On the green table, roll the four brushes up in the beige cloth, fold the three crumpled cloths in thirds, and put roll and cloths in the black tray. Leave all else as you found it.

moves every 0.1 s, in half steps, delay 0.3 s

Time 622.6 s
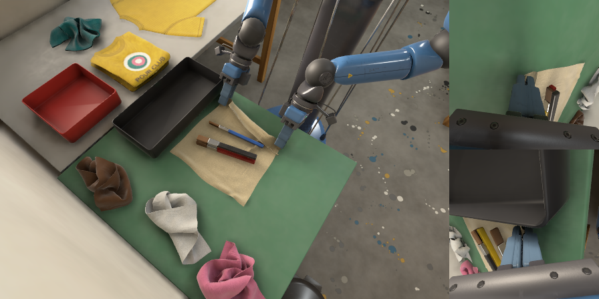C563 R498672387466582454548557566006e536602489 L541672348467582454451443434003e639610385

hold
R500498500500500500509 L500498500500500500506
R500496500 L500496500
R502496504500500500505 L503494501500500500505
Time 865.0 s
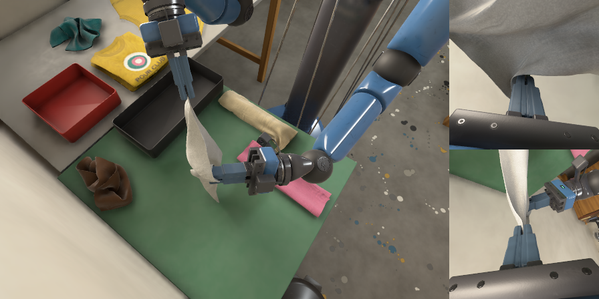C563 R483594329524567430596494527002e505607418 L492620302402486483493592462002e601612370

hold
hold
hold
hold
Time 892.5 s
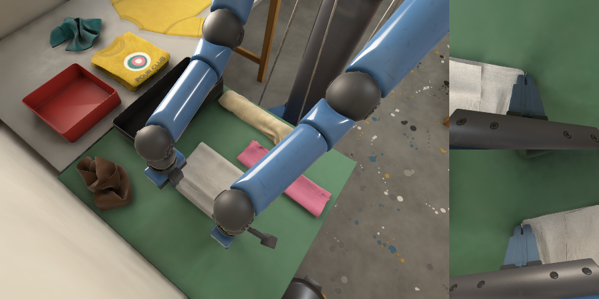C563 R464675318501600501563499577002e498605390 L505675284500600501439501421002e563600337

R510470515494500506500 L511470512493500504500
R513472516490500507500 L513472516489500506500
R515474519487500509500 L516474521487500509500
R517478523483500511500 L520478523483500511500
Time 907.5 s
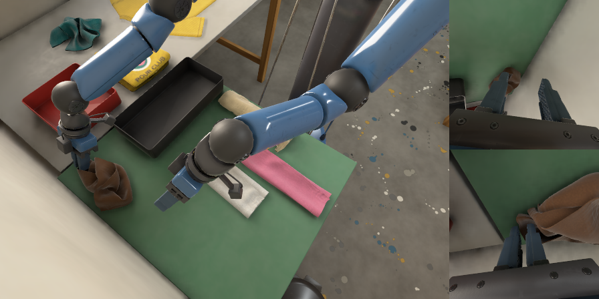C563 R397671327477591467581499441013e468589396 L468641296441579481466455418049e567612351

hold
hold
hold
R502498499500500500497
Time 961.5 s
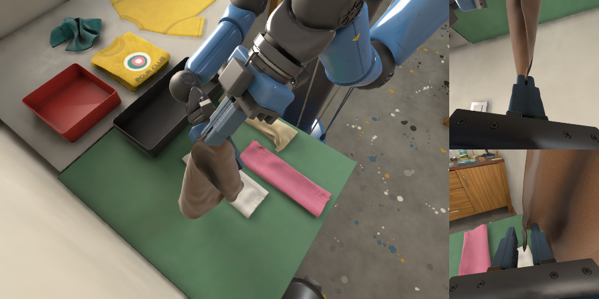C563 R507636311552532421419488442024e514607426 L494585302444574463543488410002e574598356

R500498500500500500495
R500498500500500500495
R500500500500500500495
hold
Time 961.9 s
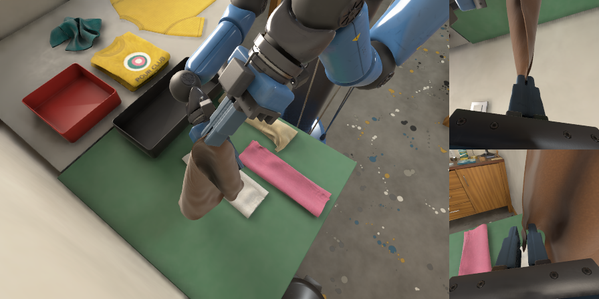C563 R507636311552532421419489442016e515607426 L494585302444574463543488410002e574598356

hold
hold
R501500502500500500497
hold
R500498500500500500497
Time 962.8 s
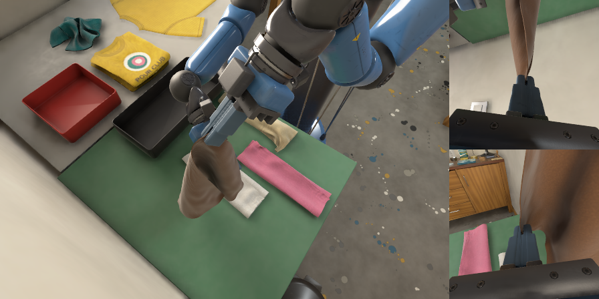C563 R507636311552532421419489442002e515607426 L494585302444574463543488410002e574598356

hold
hold
hold
hold
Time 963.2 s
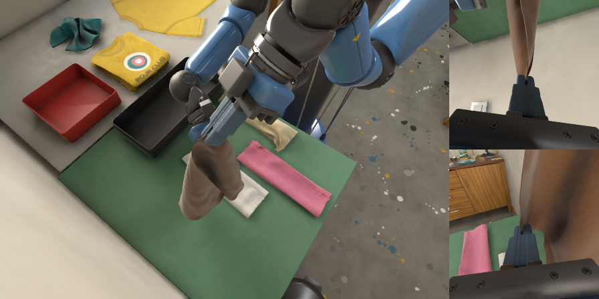C563 R507636311552532421419489442002e514607426 L494585302444574463543488410002e574598356

hold
hold
hold
hold
hold
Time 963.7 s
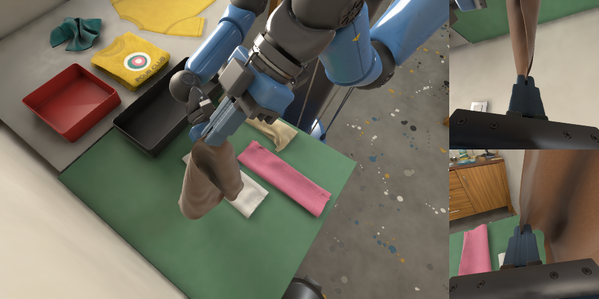C563 R507636311552532421419489442002e514607426 L494585302444574463543488410002e574598356

R496496505502500504500 L502496499503496501500
R490494507505500504500 L504494498506492503500
R485492510506502506500 L504494500510490506500
R483490511504502507500 L504496500511488508500
R483488514505502509500 L506494499512484509500
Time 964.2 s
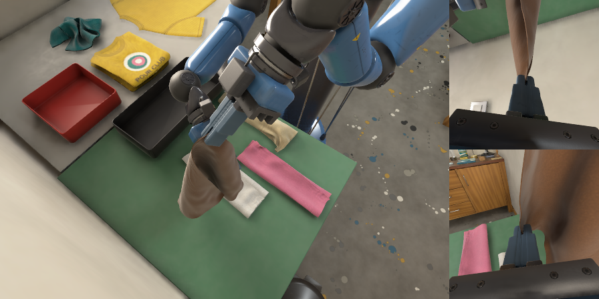C563 R506636311552533421419488442002e515607427 L494585302444575463544489411002e574597356

R481488515505502509500 L508494498514484508500
R481488515506502511500 L508494498515482510500
R479486516507502510500 L508494498516482512500
R477484517507502512500 L509494500517480511500
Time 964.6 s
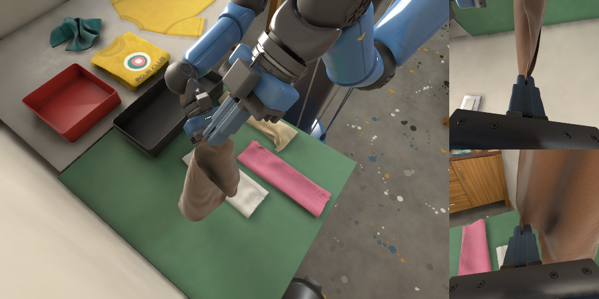C563 R503634314549538422419486442002e515608428 L495584302444574464553499415002e574597355

R477484517507502512500 L509494500517480511500
R476482515507504512500 L508494498517480511500
R475482516507504512500 L508494498517478511500
R476482518507502512500 L508494498520478512500
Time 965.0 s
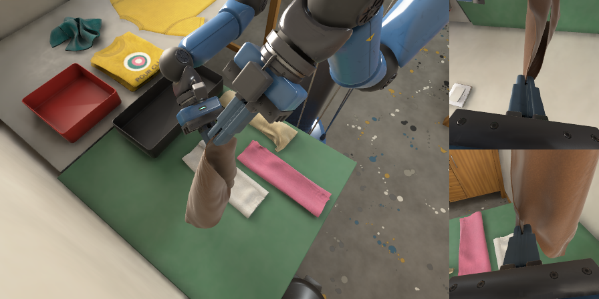C563 R498631317544546423420482443002e515608430 L497583301443574465564514424002e575597354

R476482518508502514500 L509494500520478512500
R476480515508502514500 L509494500520478512500
R478480514508502514500 L509496500520478512500
R479480516508504514500 L508496498520478512500
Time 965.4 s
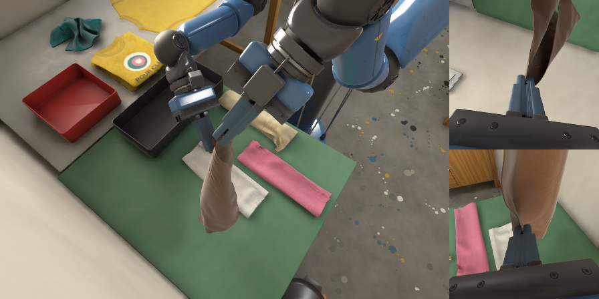C563 R492627321538554425420478444002e515608430 L499582301442574466573529438002e575597353

R479480516507504512500 L506496499518478513500
R478480514507502512500 L507496501518478513500
R480480513507502512500 L507498501519478510500
R482482512505502513500 L505498502519480510500
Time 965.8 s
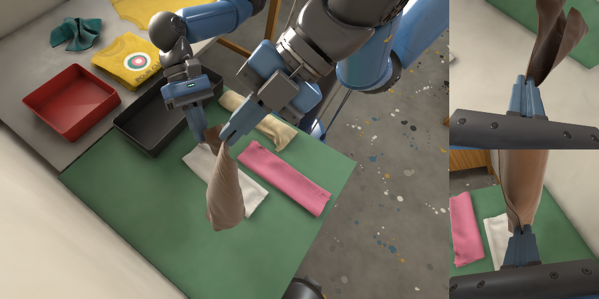C563 R487623324530562427422473444002e514608430 L500581301441574468579544457002e576598353

R483482511505502513500 L505498502517480511500
R483480511507502512500 L505500502516480509500
R485480510507502512500 L506502503518480508500
R484478509505502513500 L506504503519478510500
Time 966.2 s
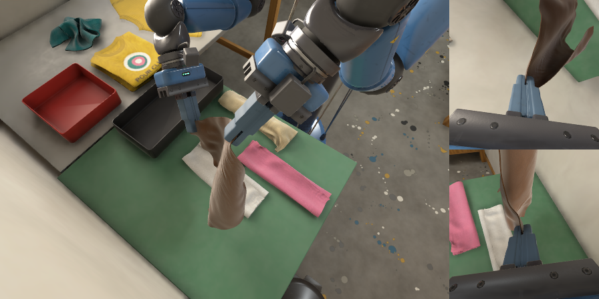C563 R483619327523568430424468444002e513608429 L502580301440573468580556478002e577598353

R484476509505502513500 L506506503520478512500
R484476509506504515500 L506506503522478511500
R484474509506504515500 L506508503522476511500
R484474509506502515500 L506508503522476511500
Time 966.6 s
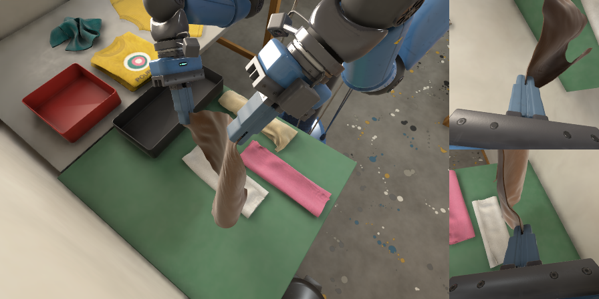C563 R479614330515573433426463444002e512607427 L503581301439573469577564499002e578599353

R483472507504502516500 L506510503522476511500
R483474507504502516500 L506512503522476511500
R484474509506502515500 L505512504522478511500
R486474508506502515500 L505510504522478511500
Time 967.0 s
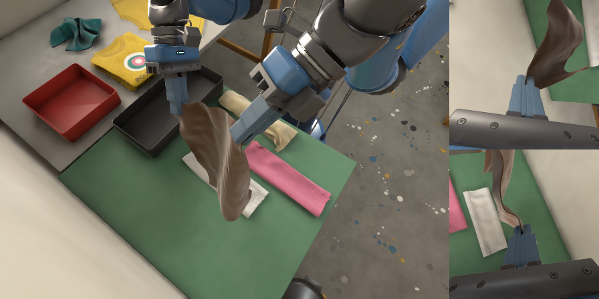C563 R475609332505577436429457444002e511607425 L504583302439573470570568523002e580600354

R485472506506502515500 L506512503521478509500
R485474506505502513500 L506512503521478509500
R487474505505502513500 L505512504518478508500
R489476504502500512500 L505512504518480508500
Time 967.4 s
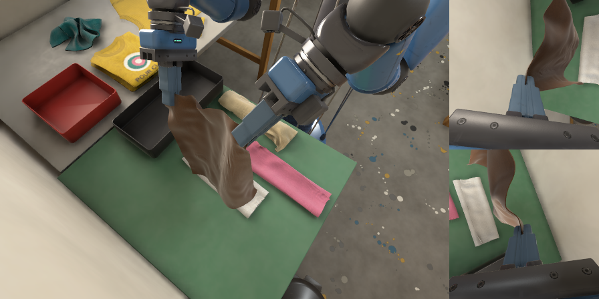C563 R472603333495579439434451443002e510606422 L505585303438573471558567546002e583601355

R489478504502500512500 L505512504518482508500
R489480504504502511500 L505510504515484508500
R490482503503502510500 L504508503515484506500
R492484502502500508500 L504508503512486505500
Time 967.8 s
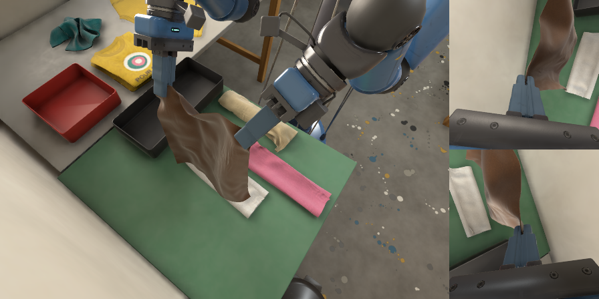C563 R469598334486580442438447442002e508604419 L507588303438573472545563564002e585602357

R493486504502500508500 L504508503509488504500
R495488503501500506500 L501506502509492504500
R496490502502500504500 L501504502506494503500
R498494501502500504500
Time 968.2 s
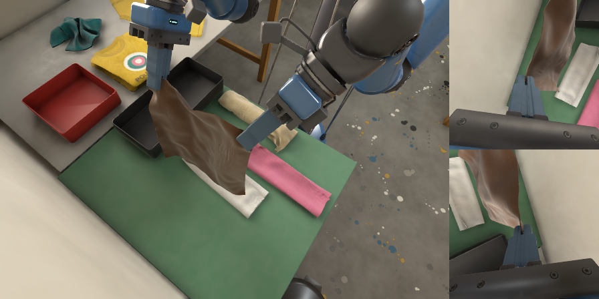C563 R467594335480580444442444441002e508603416 L507590304437573473533557575002e586603359

hold
L500500500502500499500
hold
hold
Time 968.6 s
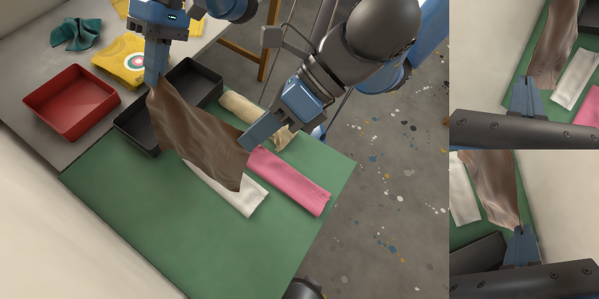C563 R466592335476580445444442440002e507603415 L508592304437573473528554579002e587604359

hold
hold
hold
hold
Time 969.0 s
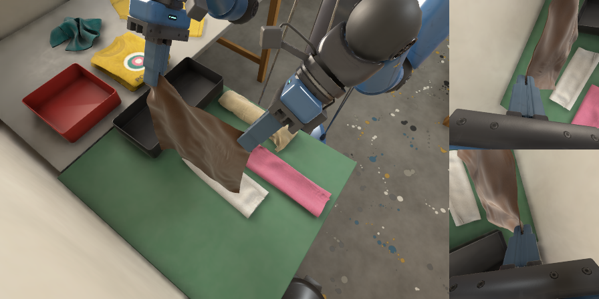C563 R466592335476580445444442440002e507603415 L508592304437573473528553580002e587604359

hold
hold
hold
hold
hold
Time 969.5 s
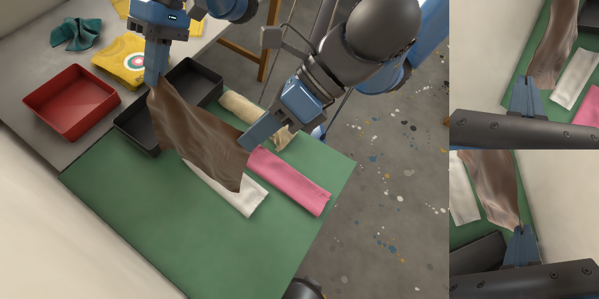C563 R466592335476580445444442440002e507603415 L508592304437573473528553580002e587604359

hold
hold
hold
hold
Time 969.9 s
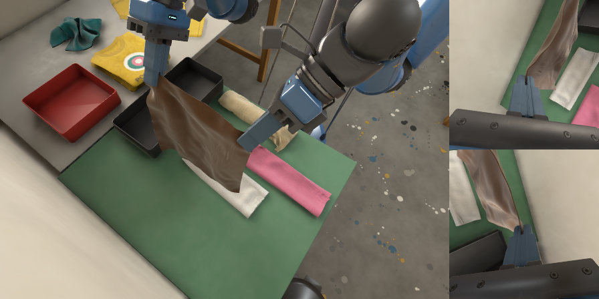C563 R466592335476580445444442440002e507603415 L508592304437573473528553580002e587604359

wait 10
R500500500
R500508500e501508502 L501508502e504510503
R500524500e501524502 L501524502e504526503
R500540500e502538504 L500540500e504538503
R500550500e504544507 L500548500e505544504
R500548500e503544505 L500548500e505544504
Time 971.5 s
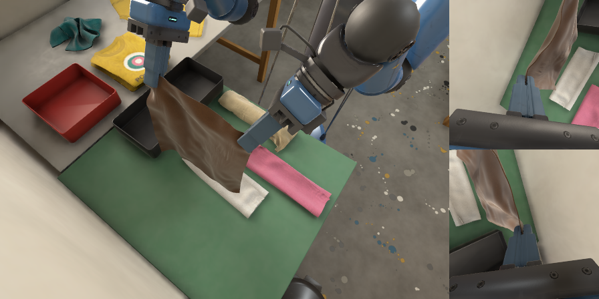C563 R466593335476580445444442440002e507603415 L508593304437573473528553580002e587604359

R500540500e501542502 L500540500e501542502
R501538502e500540500 L500536500e500540500
R501534502e499538498 L500534500e499538498
R500522500e495534491 L500524500e494534494
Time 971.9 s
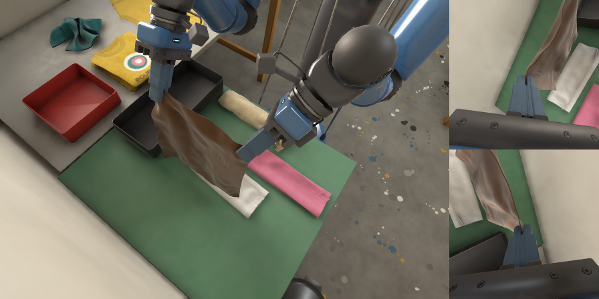C563 R466604335476580445444442440002e508612416 L508604304437573473528553580002e588613360

hold
R500500500
hold
hold
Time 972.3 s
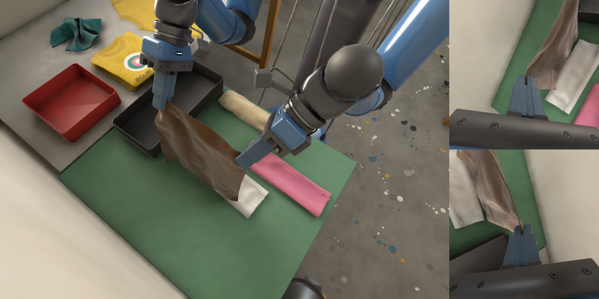C563 R466610335476580445444442440002e508621415 L508610304437573473528553580002e588621359

hold
hold
hold
hold
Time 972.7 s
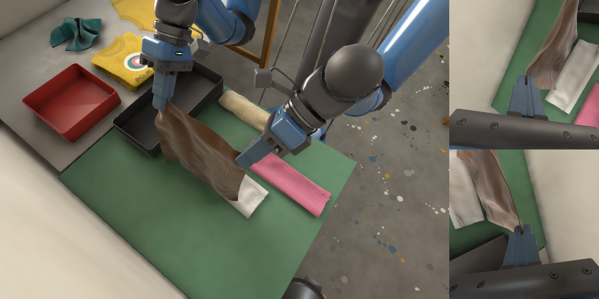C563 R466610335476580445444442440002e507621415 L508610304437573473528553580002e587622359

hold
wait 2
R500502500 L502502499
R498506501 L504506498
R496508502497500499500 L504508498500498500500
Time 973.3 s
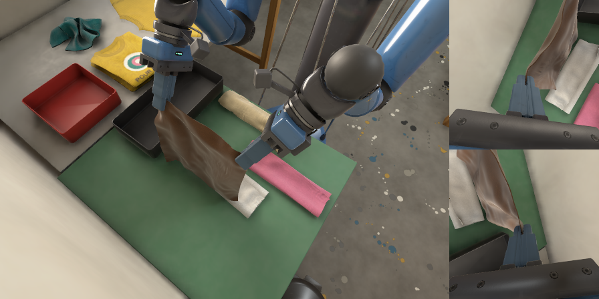C563 R466610335476580445444442440002e507621415 L508610304437573473528553580002e587622359

R496510502 L503510496
R496510502 L501510497
R498510501 L501510497
R495510496 L498512492
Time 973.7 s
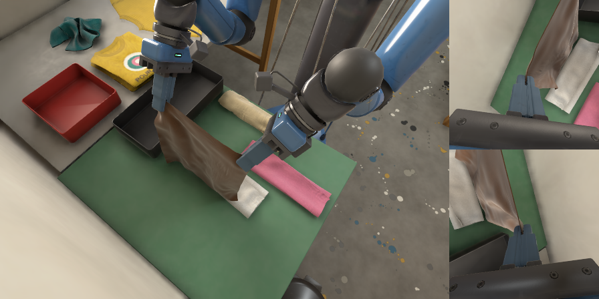C563 R465611336477579444444442441002e508621416 L508611304438573473528553580002e588622360

R492510489 L493512488
R485510481 L487510480
R480508477 L482508476
R479508475 L481506474
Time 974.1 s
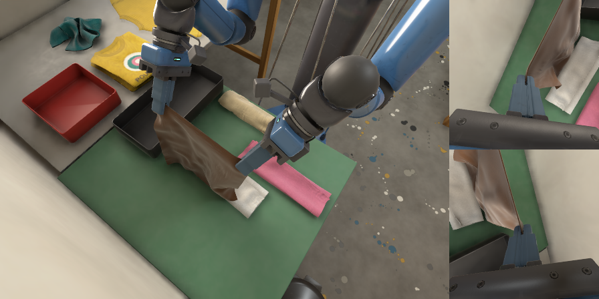C563 R464614335477579444444442441002e508622418 L508614303438573473528553580002e589622360

R479506475 L481506474
R482504476 L483504473
R482504476 L483504473
R482506476 L484506475
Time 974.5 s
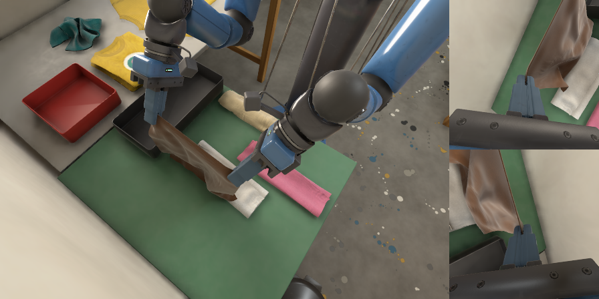C563 R460616329477580444444442441002e506621415 L504616297438573473528553580002e587621358

R483510477 L485510476
R481514478 L483516477
R481520478 L483520477
R484526479 L486524478
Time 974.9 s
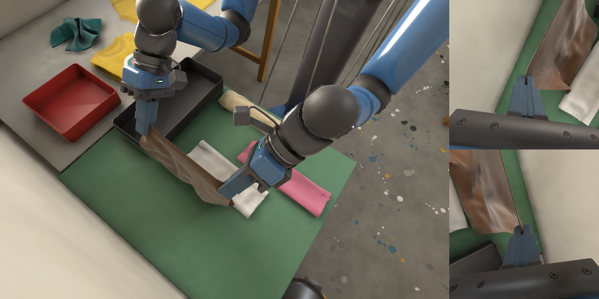C563 R456617324477580444444442441002e504619411 L500617291438573473528553580002e584619354

R484528479 L486528478
R485528481 L487528480
R487526484 L489526483
R490520490 L492520489
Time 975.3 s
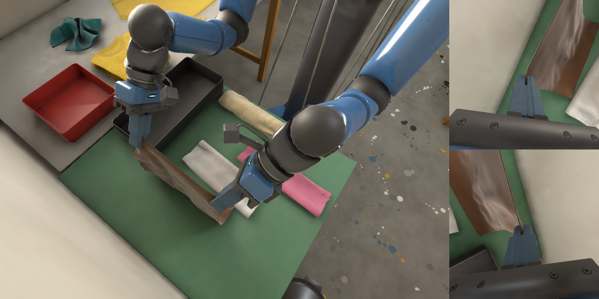C563 R452622319477580444444442441002e502617409 L496622286438573473528553580002e582618352

R493516492 L493514492
L498508496
R500502500
hold
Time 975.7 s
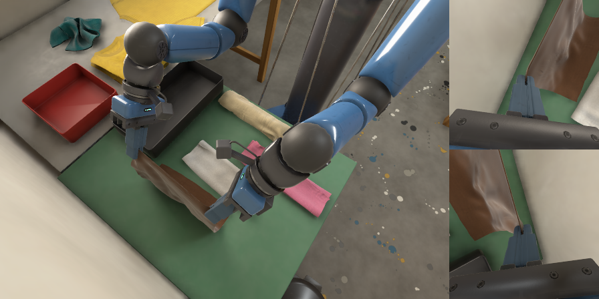C563 R450628315477579444444442441002e502617409 L493628283438573473528553580002e581617351

hold
hold
hold
hold
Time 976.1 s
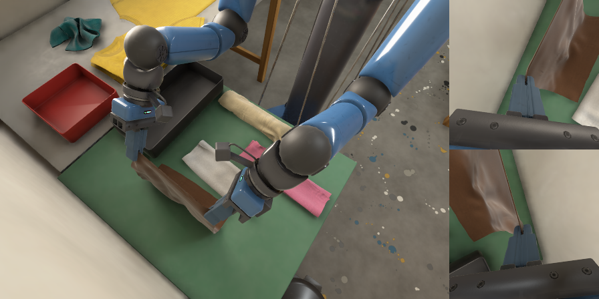C563 R450629315477579444444442441002e502617409 L493629283438573473528553580002e582617351

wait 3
R495500496 L496500493
R490500490 L491502487
R487502484 L487502480
R485504481 L485504476
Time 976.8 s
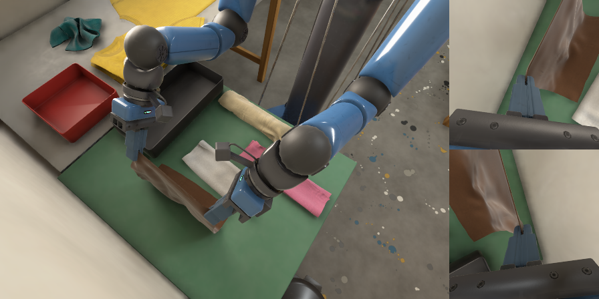C563 R450629315477579444444442441002e502617409 L493629283438573473528553580002e582617351

R484502479 L484504475
R485504481 L484504475
R485504481501500502500 L484502475
R486502483 L486502478
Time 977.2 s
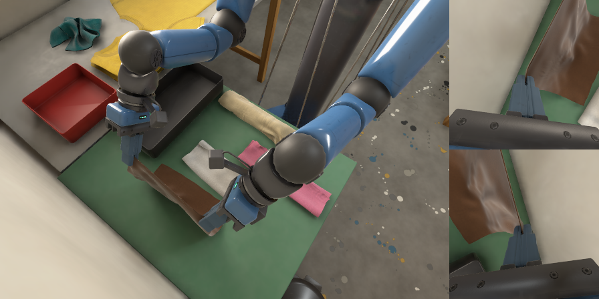C563 R447629312477579444444442441002e500615406 L490629279438573473528553580002e579615348

R490502485 L488500482
R492500489 L493502488
L496500493
hold
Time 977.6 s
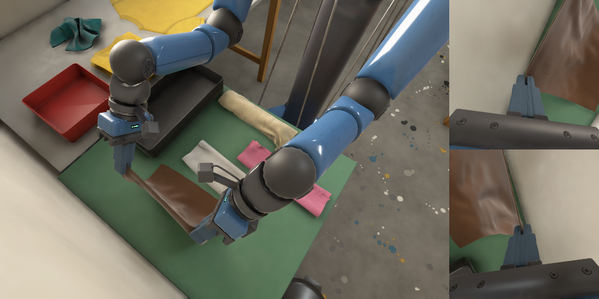C563 R444630307476580445444442441002e498612403 L486630274438573473528553580002e576612344

hold
hold
hold
hold
